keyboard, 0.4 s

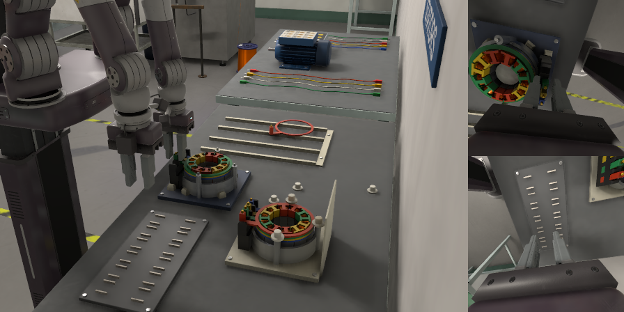R -192 498 866, 0 100 0, 96 0 -30, 30. L -160 600 1182, -1 100 -1, -95 0 30, 25. Base. Camera 687, 0 46 89, 100 1 0

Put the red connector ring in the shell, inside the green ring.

L> d29 r30 w32 q3
